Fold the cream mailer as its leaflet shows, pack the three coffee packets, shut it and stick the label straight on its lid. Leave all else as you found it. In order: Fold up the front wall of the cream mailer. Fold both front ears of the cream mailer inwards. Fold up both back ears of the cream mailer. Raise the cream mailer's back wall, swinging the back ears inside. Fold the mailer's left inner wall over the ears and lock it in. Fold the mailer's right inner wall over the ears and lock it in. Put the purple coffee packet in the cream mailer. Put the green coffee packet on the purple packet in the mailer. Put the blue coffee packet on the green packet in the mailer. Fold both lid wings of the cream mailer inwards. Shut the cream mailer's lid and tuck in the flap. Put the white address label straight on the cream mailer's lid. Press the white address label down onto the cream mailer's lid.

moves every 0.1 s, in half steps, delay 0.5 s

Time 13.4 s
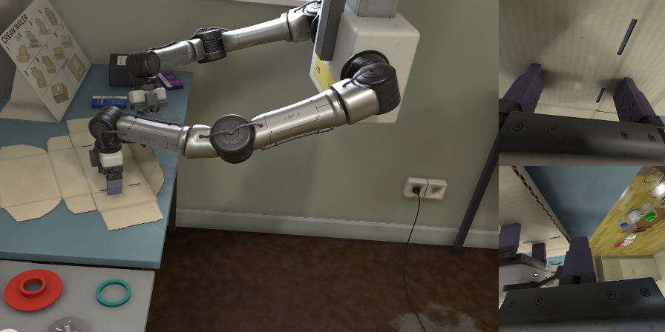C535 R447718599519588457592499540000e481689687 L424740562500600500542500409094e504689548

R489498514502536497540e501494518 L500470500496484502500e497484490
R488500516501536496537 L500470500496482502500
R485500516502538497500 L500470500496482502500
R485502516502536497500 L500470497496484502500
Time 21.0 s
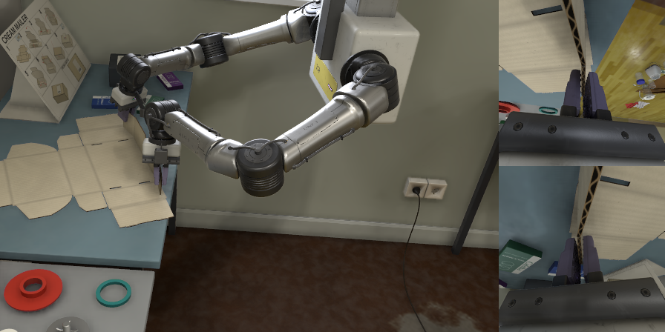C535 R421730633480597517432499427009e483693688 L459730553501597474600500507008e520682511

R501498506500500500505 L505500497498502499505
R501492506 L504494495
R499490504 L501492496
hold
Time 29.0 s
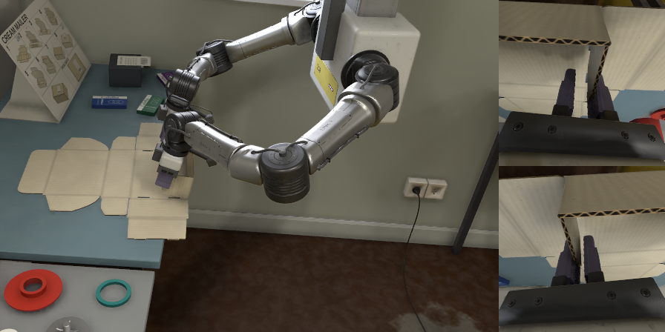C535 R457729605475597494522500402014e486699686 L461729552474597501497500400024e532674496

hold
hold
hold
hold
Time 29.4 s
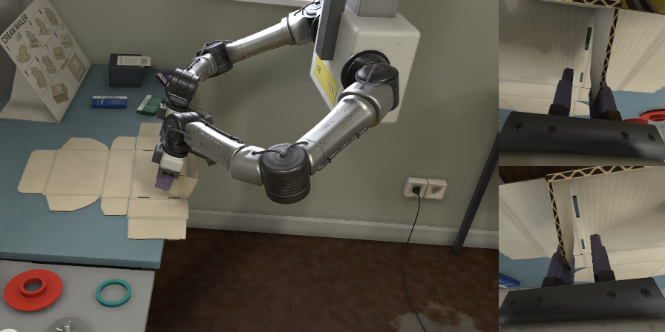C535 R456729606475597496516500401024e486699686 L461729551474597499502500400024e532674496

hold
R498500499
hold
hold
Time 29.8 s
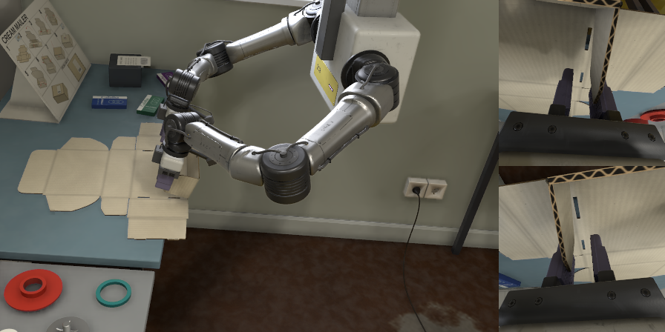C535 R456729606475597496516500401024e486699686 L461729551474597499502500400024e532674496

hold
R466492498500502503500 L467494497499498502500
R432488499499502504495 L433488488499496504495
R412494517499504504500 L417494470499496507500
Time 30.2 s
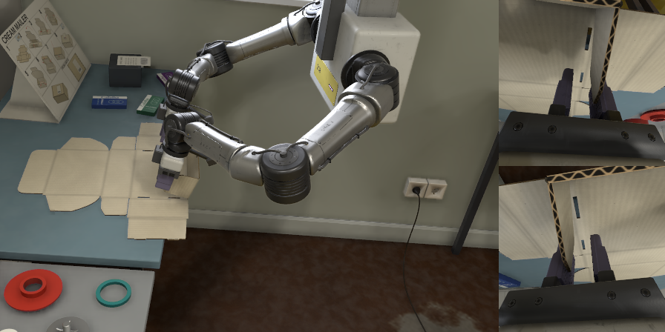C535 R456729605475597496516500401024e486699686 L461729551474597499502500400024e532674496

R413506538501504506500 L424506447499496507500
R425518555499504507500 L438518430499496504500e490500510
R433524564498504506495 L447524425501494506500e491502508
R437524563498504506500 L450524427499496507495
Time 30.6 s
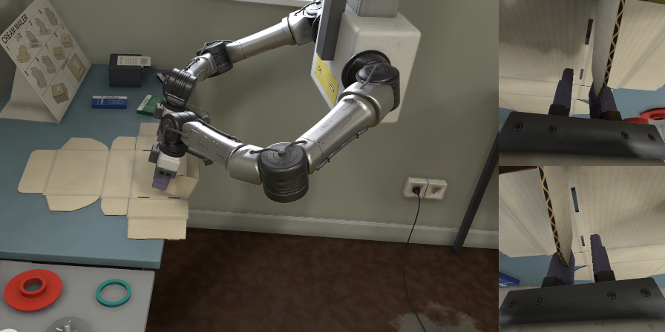C535 R452729605474596496516500401024e485699685 L457729550474596499503500400024e531674497

R444520555501504506496 L456520437498496506500
R459516542501504506500e499494520 L467516451499496504496
R473510527500502503497 L479512465
R486506514 L491506483499500502497
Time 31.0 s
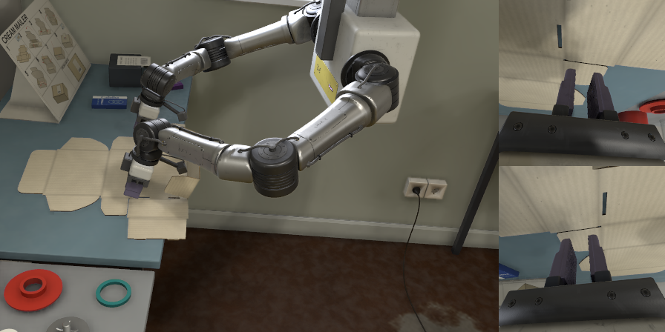C535 R434731614470595496513500401015e484695687 L441731538470595498507500400019e526675501

R496502505500500500497
L500500500499500502497
hold
R498500499 L500502500
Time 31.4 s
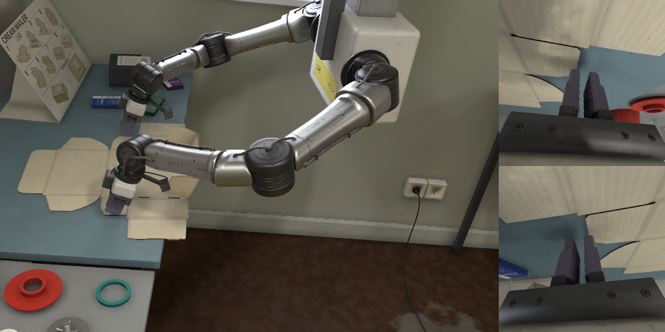C535 R423735625466594497510500400006e484695693 L432735526467594497510500400010e525676503

R495510496499500502500 L496510499
R493520492 L493520499502500501500
R496522492 L496522505
R501518493 L499518507
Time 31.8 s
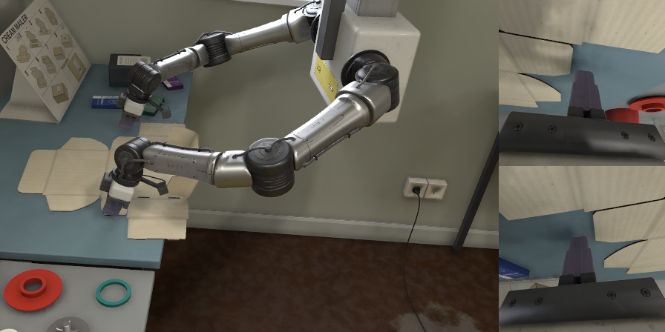C535 R422735626466594497510500400000e484694694 L432735524466594496510499400000e524677504

R500510490 L500510510
R500504487 L498504512
R502504481 L498504512
R502504481
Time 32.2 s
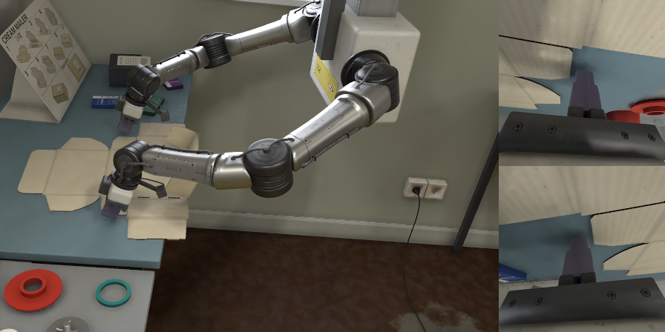C535 R421738625466594497510500400000e484695693 L431738524465594497510500400000e524678504

R503498487
R502490484
R502480484
R502474481
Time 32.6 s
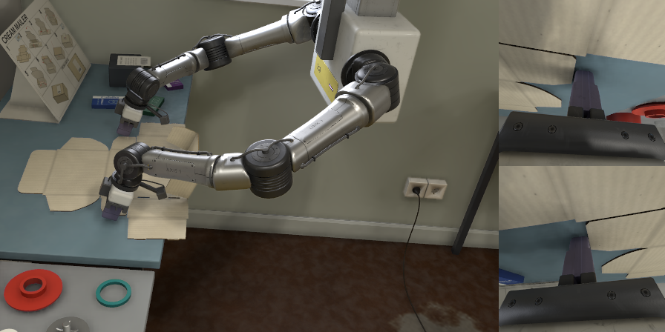C535 R421739623466594497510501400000e485696690 L431739525466594496510499400000e523679505

R504468475 L498504509503500500500
R505460471
R507456462496500499500
R508460455
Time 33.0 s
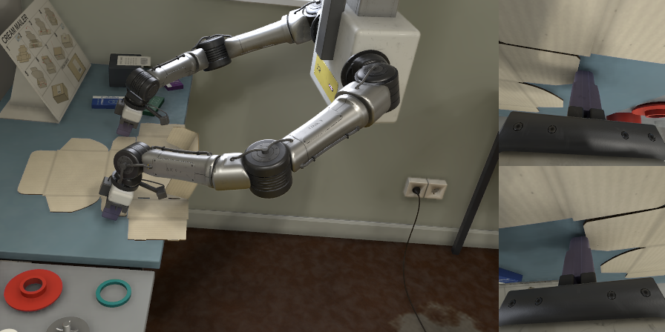C535 R421738622466594498509501400000e484696690 L431739525466594496510499400000e523679505

R508468445
R509480438
R507492439e496486451
R505496445
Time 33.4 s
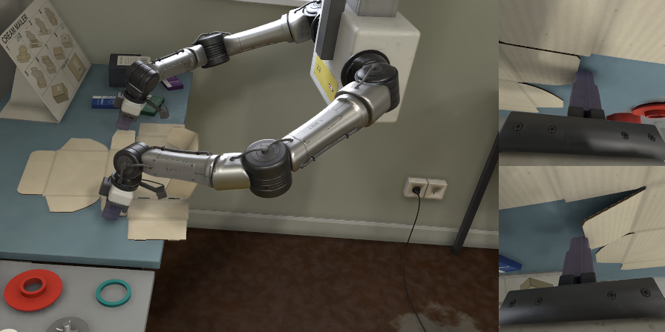C535 R421730620466594498509501400000e483693688 L431739525466594496510499401000e523679506

R504510450
R506524454
R505536465494500501500
R503540477488500498500
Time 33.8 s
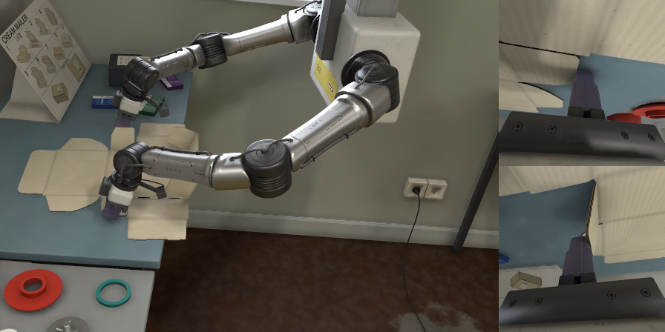C535 R423724608466594497510500400000e481690680 L431739526466594496510500400000e523679506

R502542488488500498500
R501538496490500500500
R502536501494500501500
R502528501 L499504507
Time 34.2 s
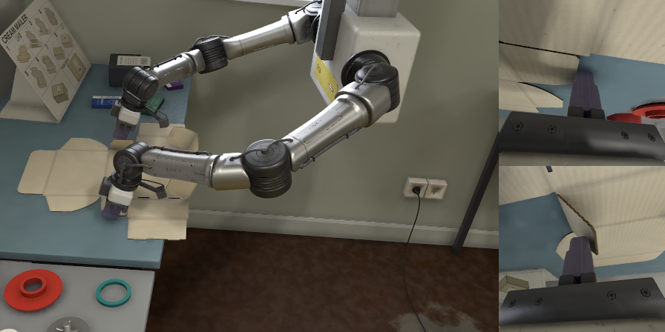C535 R424727597466594496509499400000e482689670 L431739526466594496510500400000e523679506

R502518501 L498504512
L499502517
L500498516
L500490516
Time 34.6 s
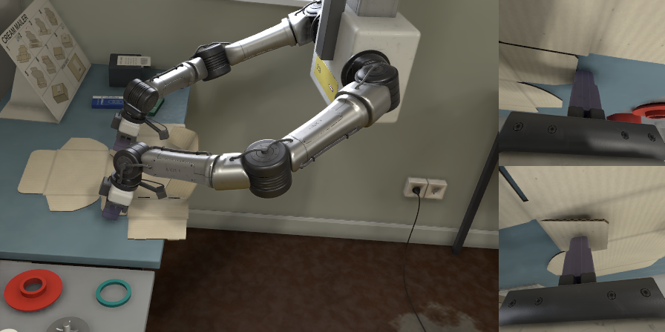C535 R424736594467594489509491401000e484693668 L431739526466594496510500400000e523679506

L500480516
L502474514
L501468518
L500464523
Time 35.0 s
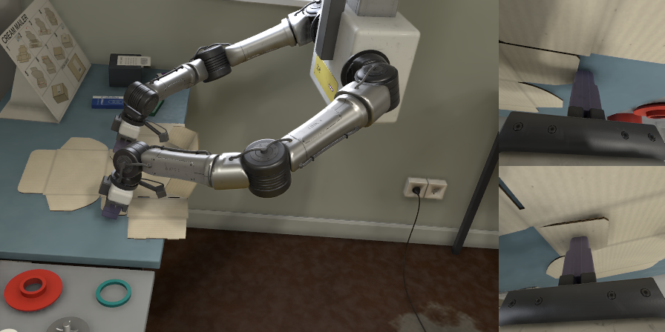C535 R424737594467594488509491401000e485695668 L430739526466594496510499401000e523679506

L498460534
L498462544e487478507
L498470554
L498480560
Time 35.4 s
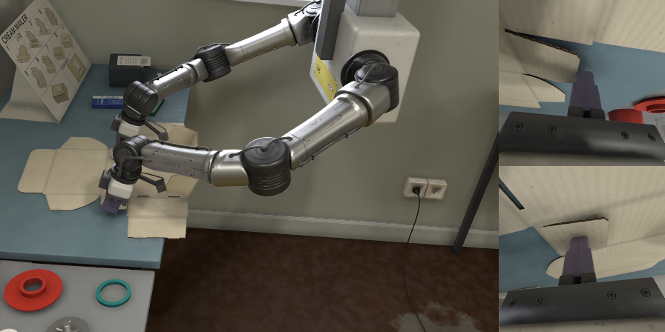C535 R423737595467594489509491401000e485695668 L430735528466594496510499401000e523678506

L499492563
L497498559
L497514552
L498526547
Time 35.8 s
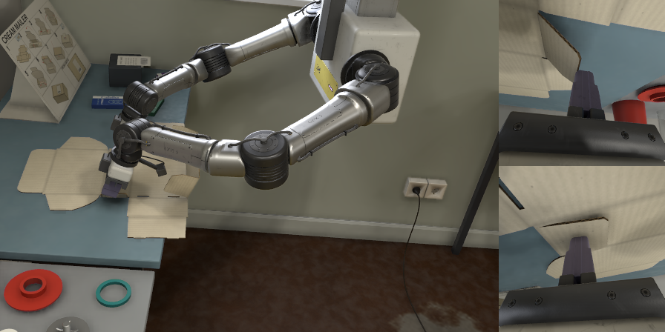C535 R423737595467594489509491401000e485695668 L429726534466594496510499401000e521673506

L500536538506500499500
L500542526512500502500
L502544514512500502500e503520505
L503540505509500502500
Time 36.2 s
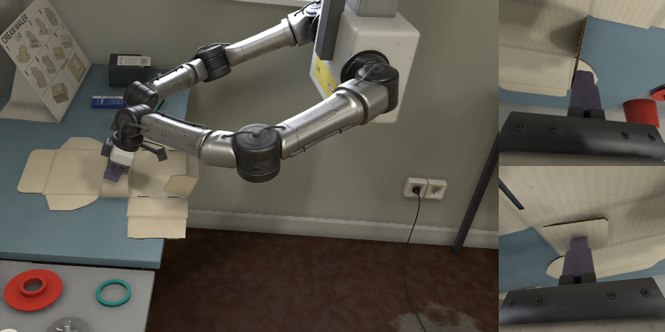C535 R423737595466593488509491401000e485695668 L428724547466594497510500400000e517673510

L505532504
L504524501
L504514501
L506510499501500498500
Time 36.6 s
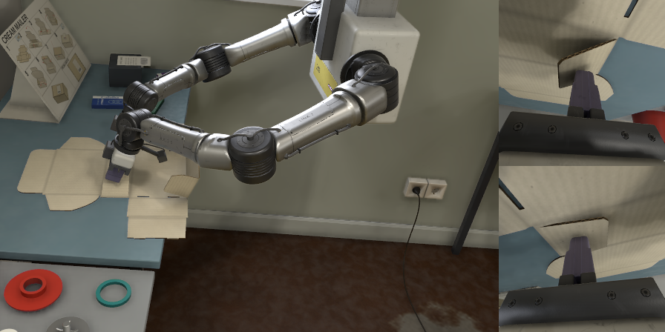C535 R423737595466593488509491401000e485695668 L427732554465594502510506401000e515677515

hold
R507510501 L506506499
R506488502504500501500 L505486497496500499500
R502462507508500499500 L503462492490500500500
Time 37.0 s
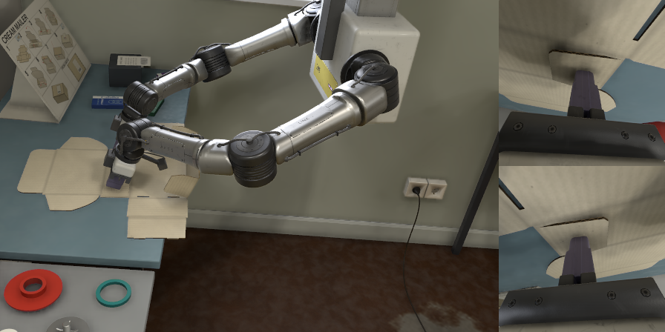C535 R423737595466593488509491401000e485695668 L427737555464593504510509401000e516680516

R498442516512500502500 L501444483487500500500
R493440528512500502500e482466519 L498440470488500498500
R493454548507500501500e483476540 L502454453493500499500
R494470562e491492557 L507470439
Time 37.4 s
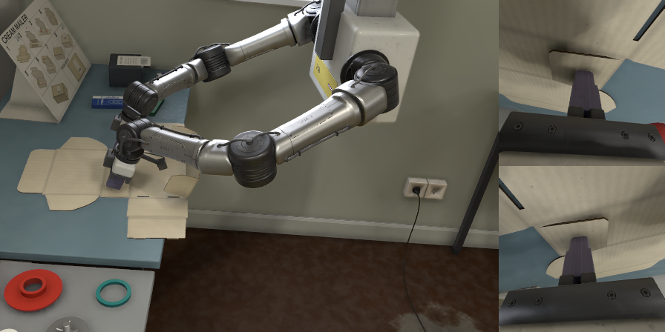C535 R424737595467594489509491401000e485695668 L427737555465594505510509401000e516681516

R496488566e495500560 L510488433
R495500560 L507498439
R494504539 L503502461
hold
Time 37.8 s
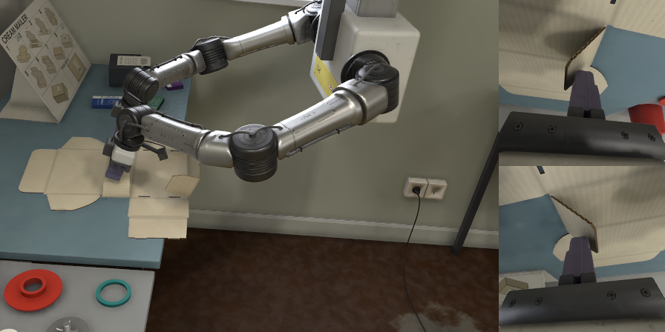C535 R423726599466594496509499400000e482689670 L428726550466594497510501400000e515675514

hold
hold
R500500500
R500498500501500498534 L502498501500500497534
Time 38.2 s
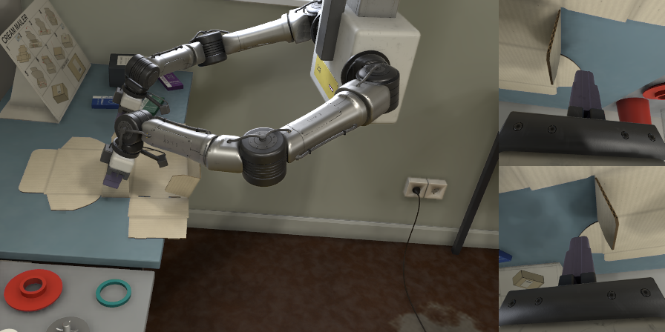C535 R422723613466594496509499400000e481689682 L430723536466594497510500401000e520672507

R503486500502500491500 L504484501501500486500
R502474497501500483500 L508468503502500471500
R499472494502500478500 L513464510503500464500e471468530
R497478490503500477500 L520470516503500464500e471470530
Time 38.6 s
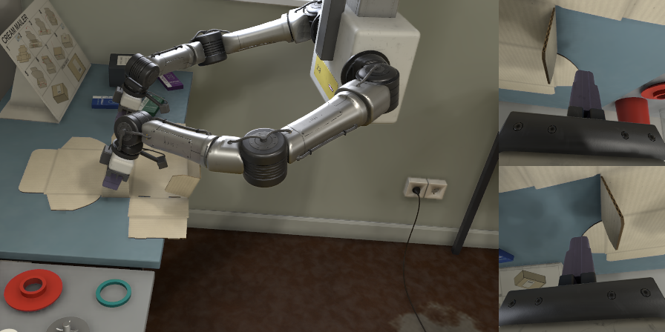C535 R422723613466594496509499400000e481689683 L430723536466594497510500400000e521672506

R500490484503500477500 L531482522503500464500
R501496480502500478500 L538490526503500464500
R499502476502500478500 L542494528503500464500
R494506475503500480500 L541494532503500464500
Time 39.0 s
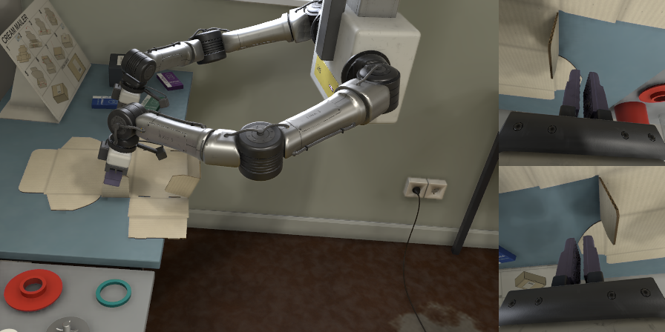C535 R423720613474597497509499400013e480687682 L431719537479598498510500400014e518670509

R494508475502500484500 L538496530503500467500
R497508482500500487500 L531496525503500474500
R500504490501500493500 L520498513502500484500
hold
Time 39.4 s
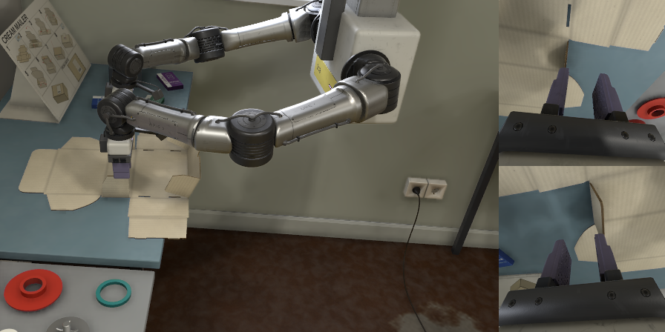C535 R422718608493600499509500400034e479681669 L439715543509600501510500400034e512666516

hold
hold
R499524502
R499546502
